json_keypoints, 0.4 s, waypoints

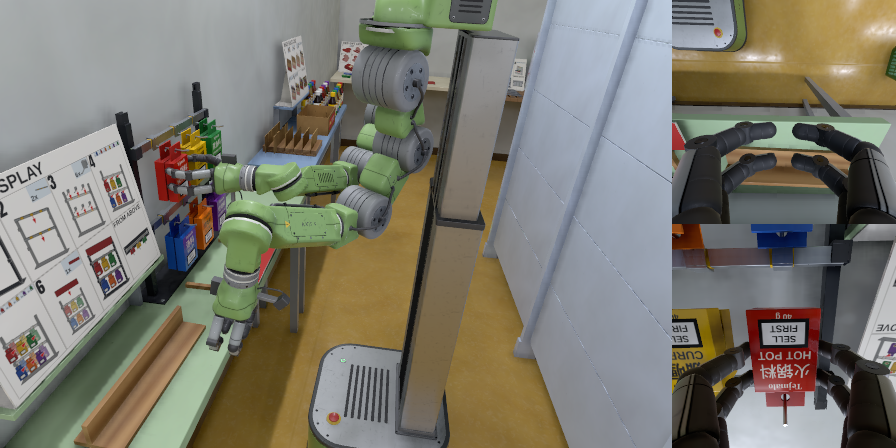R 540 180 313, 100 1 -1, -1 100 0, 65, tips 18 -40 146, 18 41 146, -18 41 146, -18 -40 146. L 322 482 112, 17 0 -99, 0 100 0, 15, tips 18 15 130, 18 -15 131, -18 -15 131, -18 16 131. Base. Camera 75 1075 698, 9 -88 -47, -99 -14 6
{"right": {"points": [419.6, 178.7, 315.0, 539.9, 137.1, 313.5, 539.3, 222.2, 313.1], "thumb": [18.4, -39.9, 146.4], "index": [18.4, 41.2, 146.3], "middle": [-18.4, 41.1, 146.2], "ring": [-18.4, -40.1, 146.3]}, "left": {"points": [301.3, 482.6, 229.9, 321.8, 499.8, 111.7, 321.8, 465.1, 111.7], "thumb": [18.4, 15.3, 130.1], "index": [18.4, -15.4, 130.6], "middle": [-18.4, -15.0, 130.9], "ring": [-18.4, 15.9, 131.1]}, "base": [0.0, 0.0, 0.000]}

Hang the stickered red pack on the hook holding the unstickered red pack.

{"right": {"points": [419.7, 178.2, 312.7, 540.1, 137.6, 311.1, 539.3, 220.9, 310.8], "thumb": [18.4, -40.1, 146.4], "index": [18.4, 41.8, 146.8], "middle": [-18.4, 41.6, 146.7], "ring": [-18.4, -40.2, 146.3]}, "left": {"points": [301.2, 482.2, 230.1, 321.7, 499.3, 111.8, 321.7, 465.1, 111.8], "thumb": [18.4, 15.2, 130.1], "index": [18.4, -15.5, 130.5], "middle": [-18.4, -15.1, 130.9], "ring": [-18.4, 15.5, 131.0]}, "base": [0.0, -0.1, 0.000]}
